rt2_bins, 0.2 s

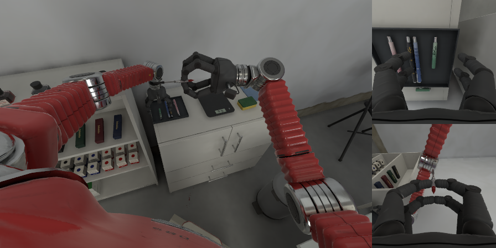R 415 230 1224, -50 87 0, 1 0 100, 2, tips 18 -9 130, 18 9 131, -18 6 129, -18 -6 129. L 583 466 844, 0 0 -100, -68 74 0, 94, tips 19 56 147, 18 -54 147, -18 -54 147, -18 54 147. Camera 83 36 1490, 56 30 -77, 47 -88 0

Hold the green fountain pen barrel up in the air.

0 128 128 128 128 128 128 255 128 128 128 128 128 128 128 128 128 128 128 128 128 128 128 128 128 128 96 128 124 127 128 133 126 128 133 126 128 123 127
